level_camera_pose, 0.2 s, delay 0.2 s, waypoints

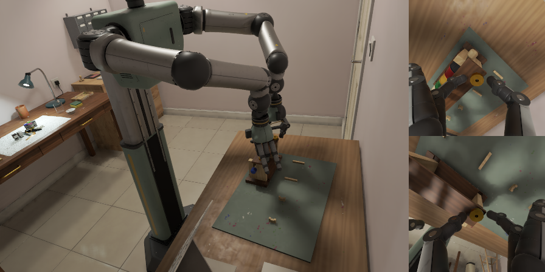R 131 626 854, 0 100 1, 22 1 -98, 37, tips 0 -28 145, 23 101 131, 0 26 147, -23 99 132. L 208 625 989, 0 100 0, 99 0 13, 37, tips 0 28 145, 23 -100 131, 0 -27 146, -23 -103 129. Base. Camera 762, -7 51 86, 99 15 0
R533657464500600501522501402037t500500500i500500500m500500500r500500500 L552656497500600500599500513037t500500500i500500500m500500500r500500500 B500500500

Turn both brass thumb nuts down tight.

R533656464502600501522500402029t500505500i500502498m500495500r500503497 L552656497500600500599500513030t500495500i500498498m500505500
